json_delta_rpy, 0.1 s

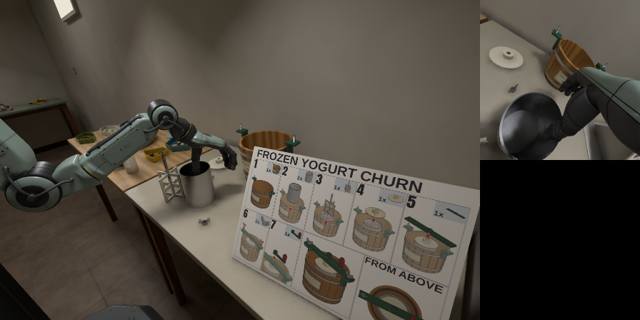R 619 55 126, 0 0 -100, 99 17 0, 96, tips 20 -2 149, 27 113 150, 5 113 150, -16 114 145. Base. Camera 473 -618 505, 31 83 -46, 91 -39 -10

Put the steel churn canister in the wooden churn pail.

{"arm": {"position": {"x": 0.0, "y": 0.0, "z": 5.0}, "grip": 0.84, "thumb": {"thumb_x": 0.0, "thumb_y": -1.5, "thumb_z": 0.0}, "index": {"index_x": 0.0, "index_y": 1.5, "index_z": 0.0}, "middle": {"middle_x": 0.0, "middle_y": 2.2, "middle_z": 0.0}, "ring": {"ring_x": 0.0, "ring_y": 1.6, "ring_z": 0.0}}}
